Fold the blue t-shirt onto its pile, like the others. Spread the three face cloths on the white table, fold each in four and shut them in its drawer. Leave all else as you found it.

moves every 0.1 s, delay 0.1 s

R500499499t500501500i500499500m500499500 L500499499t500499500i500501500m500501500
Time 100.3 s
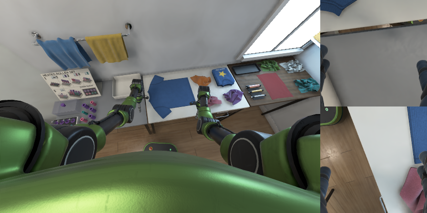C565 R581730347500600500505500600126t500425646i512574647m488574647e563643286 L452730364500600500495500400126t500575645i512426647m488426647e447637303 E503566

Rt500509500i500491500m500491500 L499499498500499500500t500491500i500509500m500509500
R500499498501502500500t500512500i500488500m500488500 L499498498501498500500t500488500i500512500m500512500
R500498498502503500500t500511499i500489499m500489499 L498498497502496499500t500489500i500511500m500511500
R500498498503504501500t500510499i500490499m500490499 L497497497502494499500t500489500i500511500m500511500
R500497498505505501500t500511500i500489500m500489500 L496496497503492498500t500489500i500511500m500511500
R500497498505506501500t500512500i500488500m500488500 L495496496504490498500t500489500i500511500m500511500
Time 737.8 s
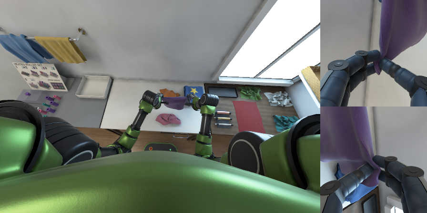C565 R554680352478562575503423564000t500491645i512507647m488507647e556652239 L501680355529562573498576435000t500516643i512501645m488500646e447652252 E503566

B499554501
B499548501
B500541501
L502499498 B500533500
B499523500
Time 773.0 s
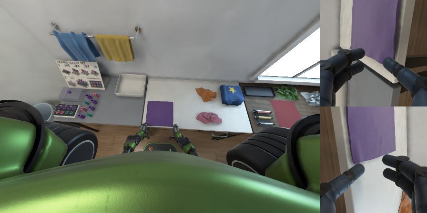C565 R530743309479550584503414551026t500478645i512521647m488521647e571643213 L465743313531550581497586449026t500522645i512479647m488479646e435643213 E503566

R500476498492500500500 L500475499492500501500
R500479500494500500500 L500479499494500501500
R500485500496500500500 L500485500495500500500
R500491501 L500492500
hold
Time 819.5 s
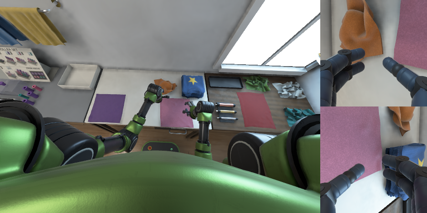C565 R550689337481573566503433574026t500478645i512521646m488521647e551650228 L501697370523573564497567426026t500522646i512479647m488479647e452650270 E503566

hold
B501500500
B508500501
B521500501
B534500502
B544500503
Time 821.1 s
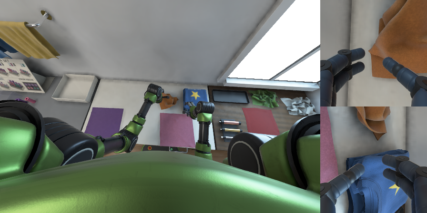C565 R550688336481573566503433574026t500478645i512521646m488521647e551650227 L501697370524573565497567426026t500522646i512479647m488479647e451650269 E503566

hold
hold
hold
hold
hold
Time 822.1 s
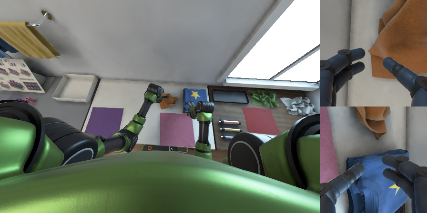C565 R550689337481573566503433574026t500478645i512521647m488521647e551650228 L501697370523573565497567426026t500522646i512479647m488479647e452650270 E503566

R490500500498503501500 L496499501497494498500
R487501501497504501500 L495499503495491497500
R482502502495506501500 L494499505493489497500
R479503503494507501500 L493499506492486496500
R477503503494508502500 L491499506491484496500
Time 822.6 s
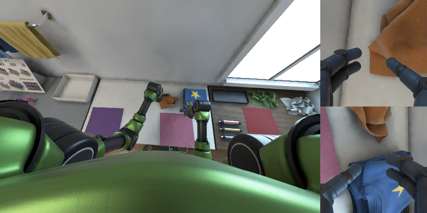C565 R546689337484575564508436577036t500473646i512526647m488526647e553650230 L500697372519576562507562422036t500527646i512474647m488474647e452649272 E503566

R475503504494509502500 L491498507491483496500
R474503503493509502500 L491498507490483496500
R474503503493509502500 L491499507490483495500
R474503504493509502500 L491499507490483495500
R474503504493509503500 L491499507490483495500
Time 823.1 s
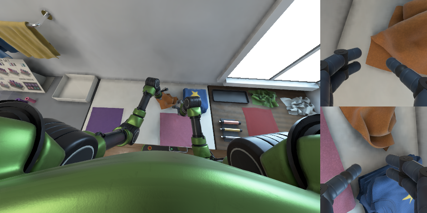C565 R535691339491581557521445581036t500473646i512526647m488526647e555651237 L496697375509584554532549419036t500527646i512474647m488474647e454648279 E503566

R474503504493508503500 L491498507491483496500
R475503504493508502500 L491498507491483496500
R475503504493509502500 L490499507490482495500
R474503504493509502500 L490499507490482495500
R474503504494509502500 L490499507490483495500
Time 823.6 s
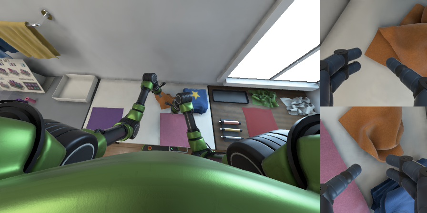C565 R523693341496587549534455583036t500473646i512526647m488526647e554652246 L492697378502591542557533425036t500527646i512474647m488474647e454645286 E503566

R474503503494509502500 L491498507490483496500
R475503504493509502500 L491498508491483495500
R475503504493508503500 L491499507491483495500
R476503504494508503500 L491499507491483496500
R477502503494508502500 L491499506491484496500
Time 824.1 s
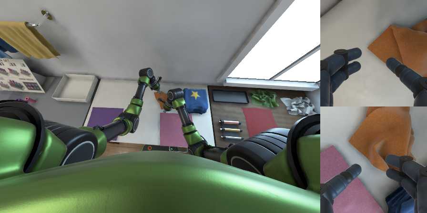C565 R512695343500592540547465581036t500473646i512526647m488526647e550651255 L487697381500596527577517439036t500527646i512474647m488474647e453642293 E503566

R480502503495507502500 L492498506492486496500
R484502502495506501500 L493499504494489497500
R488501501497504501500 L495499504496492498500
R491500500498503501500 L497499501497494498500
R495500500
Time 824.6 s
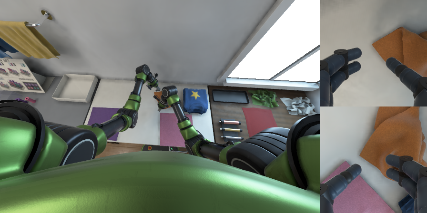C565 R503696344502595532556472578036t500473646i512526647m488526647e547650262 L484697384500599516589507455036t500527646i512474647m488474647e452640298 E503566

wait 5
R501499499
hold
hold
hold
R501503500498500500500 L502502499499500500500
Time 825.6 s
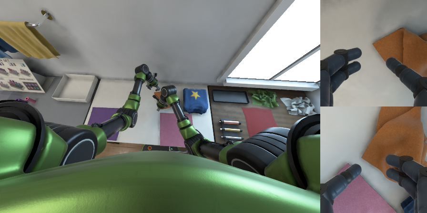C565 R502696344502595531557473578036t500473646i512526647m488526647e547650263 L484696384501599514590505458036t500527646i512474647m488474647e452639298 E503566

R501506501497499500500 L503505499498501501500
R501511503495499499500 L505510501497502501500
R502515504493499498500 L506514502497503501500
R502517505492498498500 L507517502496504500500
R502517504491498498500 L506518501496504500500
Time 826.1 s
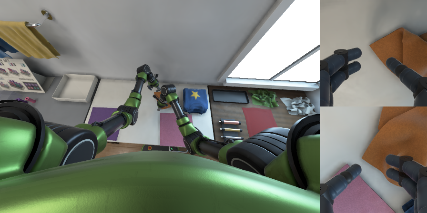C565 R503701346503597524556478580036t500473646i512526647m488526647e545649266 L485701385500599510589504455036t500527646i512474647m488474647e453638301 E503566

R501517503491498498500 L505517500496504500500
R501517502491498498500 L504517500496504501500
R500517501492498499500 L502516500496503501500
R500516501494498500500 L501516500497502500500
R500515500495499501500 L500515499497501500500
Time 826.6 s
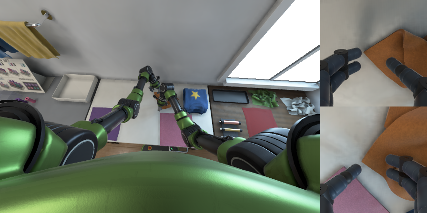C565 R503709347505599511553488584036t500473646i512526647m488526647e542647275 L487709385500600503586502450036t500527646i512474647m488474647e455632309 E503566

R500513500496499502500 L500513499498501500500
R501510499496499501500 L500510499498501500500
R501507499497499501500 L500507499499501500500
hold
R500502499
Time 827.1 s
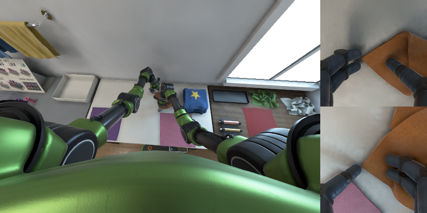C565 R503714347503600505551495586036t500473646i512526647m488526646e541645279 L487714385500600500586500448036t500527646i512474647m488474647e456627315 E503566

hold
hold
Rt500504500i500496500m500496500 Lt500496500i500504500m500505500
Rt500505500i500495500m500495500 Lt500495500i500505500m500506500
Rt500505500 Lt500495500i500505500m500506500
Rt500505500i500495500m500495500 Lt500495500i500505500m500506500
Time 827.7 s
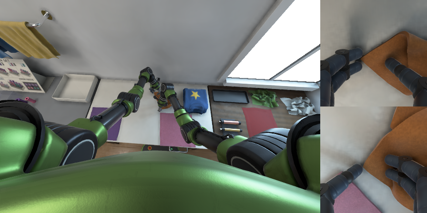C565 R503715347503600504551495586031t500476645i512524646m488524646e541645280 L487714385501600500586499448031t500525646i512477647m488477647e456626316 E503566

Rt500505500i500495500m500496500 Lt500495500i500505500m500506500
Rt500505500m500496500 Lt500495500i500505500m500506500
Rt500505500i500495500m500496500 Lt500495500i500505500m500506500
Rt500505500m500496500 Lt500495500i500505500m500506499
Rt500505500i500496500m500496500 Lt500496500i500505500m500506499
